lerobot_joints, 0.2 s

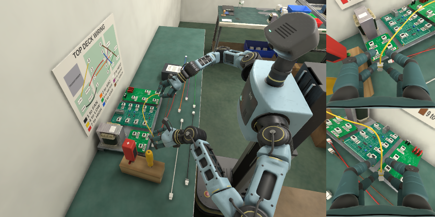R joints 46 62 -54 128 42 -53 114, 526 -138 121, 70 39 -60, 60 -78 20, 17, tips 19 -16 131, 19 16 131, -19 13 131, -19 -11 130. L joints 61 72 -69 138 37 -58 135, 498 174 135, 75 -24 -61, -43 -89 -17, 18, tips 18 17 131, 19 -17 131, -19 -13 130, -19 11 131. Torso joints 663. Base. Camera 379 620 822, 12 -67 -73, -98 -18 0
{"right_j1.pos": 46.0, "right_j2.pos": 61.9, "right_j3.pos": -54.1, "right_j4.pos": 128.1, "right_j5.pos": 42.4, "right_j6.pos": -53.1, "right_j7.pos": 113.5, "right_grip.pos": 15, "right_thumb_x.pos": 18.6, "right_thumb_y.pos": -16.4, "right_thumb_z.pos": 130.9, "right_index_x.pos": 18.6, "right_index_y.pos": 16.5, "right_index_z.pos": 130.7, "right_middle_x.pos": -18.6, "right_middle_y.pos": 13.1, "right_middle_z.pos": 130.7, "right_ring_x.pos": -18.6, "right_ring_y.pos": -10.9, "right_ring_z.pos": 130.2, "left_j1.pos": 60.8, "left_j2.pos": 72.1, "left_j3.pos": -68.9, "left_j4.pos": 137.7, "left_j5.pos": 36.9, "left_j6.pos": -57.8, "left_j7.pos": 135.4, "left_grip.pos": 16, "left_thumb_x.pos": 18.2, "left_thumb_y.pos": 16.9, "left_thumb_z.pos": 130.8, "left_index_x.pos": 18.6, "left_index_y.pos": -17.0, "left_index_z.pos": 131.1, "left_middle_x.pos": -18.6, "left_middle_y.pos": -12.9, "left_middle_z.pos": 130.4, "left_ring_x.pos": -18.6, "left_ring_y.pos": 11.1, "left_ring_z.pos": 130.6, "t1.pos": 663.1, "forward.pos": 0.0, "left.pos": 0.0, "turn_left.pos": 0.0}

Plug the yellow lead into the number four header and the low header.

{"right_j1.pos": 36.2, "right_j2.pos": 52.9, "right_j3.pos": -52.1, "right_j4.pos": 130.6, "right_j5.pos": 13.9, "right_j6.pos": -56.3, "right_j7.pos": 137.5, "right_grip.pos": 15, "right_thumb_x.pos": 18.5, "right_thumb_y.pos": -17.2, "right_thumb_z.pos": 131.3, "right_index_x.pos": 18.6, "right_index_y.pos": 16.5, "right_index_z.pos": 130.8, "right_middle_x.pos": -18.6, "right_middle_y.pos": -29.7, "right_middle_z.pos": 97.8, "right_ring_x.pos": -18.6, "right_ring_y.pos": 30.4, "right_ring_z.pos": 97.5, "left_j1.pos": 52.3, "left_j2.pos": 67.6, "left_j3.pos": -69.2, "left_j4.pos": 138.0, "left_j5.pos": 10.3, "left_j6.pos": -60.9, "left_j7.pos": 158.2, "left_grip.pos": 16, "left_thumb_x.pos": 18.2, "left_thumb_y.pos": 16.8, "left_thumb_z.pos": 130.8, "left_index_x.pos": 18.6, "left_index_y.pos": -17.1, "left_index_z.pos": 131.0, "left_middle_x.pos": -18.6, "left_middle_y.pos": 28.4, "left_middle_z.pos": 98.6, "left_ring_x.pos": -18.6, "left_ring_y.pos": -30.4, "left_ring_z.pos": 97.9, "t1.pos": 663.1, "forward.pos": 0.0, "left.pos": -0.2, "turn_left.pos": 0.0}
